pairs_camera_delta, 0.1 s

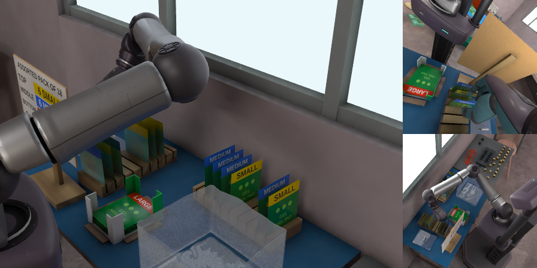R -206 -24 1167, 7 88 47, -89 27 -37, 14, tips 15 26 124, 15 68 125, 7 43 74, -10 40 66, -21 39 59. Base. Camera 707, 1 -88 -48

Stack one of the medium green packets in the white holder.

position x=-12 y=+1 z=+3 rotation rx=+0.8 ry=-11.8 rz=-4.9 grip=+1 thumb thumb_x=+0 thumb_y=+0 thumb_z=+0 index index_x=+0 index_y=+0 index_z=+0 middle middle_x=+0 middle_y=+0 middle_z=+0 ring ring_x=+0 ring_y=+0 ring_z=+0 little little_x=+0 little_y=+0 little_z=-1
